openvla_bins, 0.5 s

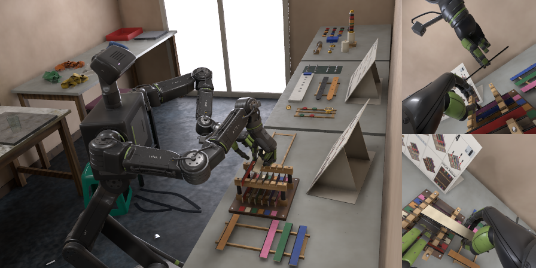R 220 96 1558, -20 81 55, 91 36 -21, 25, tips 15 27 125, 24 66 126, 6 67 125, -10 41 61, -21 40 55. L 197 84 1673, 59 79 17, -72 41 56, 20, tips 15 -29 124, 23 -64 126, 6 -65 125, -10 -40 66, -22 -39 59. Base. Camera 1051, -13 -88 -45

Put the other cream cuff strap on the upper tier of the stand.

128 128 128 128 128 128 27 128 128 128 128 128 128 128 128 128 128 128 128 128 128 128 129 120 101 105 159 72 53 128 128 128 128 128 128 128 128 128 128 128 128 128 128 128 128 128 128
